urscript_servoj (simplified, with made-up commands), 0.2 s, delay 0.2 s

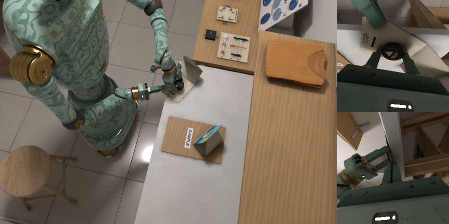R joints 20 12 -76 75 -90 -48 49, 418 68 783, 83 55 1, 1 1 -100, 2. L joints 47 26 -67 100 58 -100 -88, 487 109 804, 37 1 -93, 5 100 3, 57. Torso joints 339. Base. Camera 661 -557 2029, -12 38 -92, 94 35 2
right: servoj([0.3538, 0.2153, -1.3178, 1.3091, -1.5666, -0.8338, 0.8611])
right: rq_move(250)
left: servoj([0.8194, 0.4564, -1.1763, 1.7378, 1.0068, -1.7520, -1.5410])
left: rq_move(122)
set_torso([0.339])
set_base([0.000, 0.000, 0.0000])

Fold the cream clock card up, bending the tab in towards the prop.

right: servoj([0.3557, 0.2165, -1.3190, 1.3093, -1.5637, -0.8276, 0.8582])
right: rq_move(248)
left: servoj([0.8230, 0.4595, -1.1729, 1.7540, 1.0212, -1.7725, -1.5294])
left: rq_move(88)
set_base([0.000, 0.000, 0.0002])
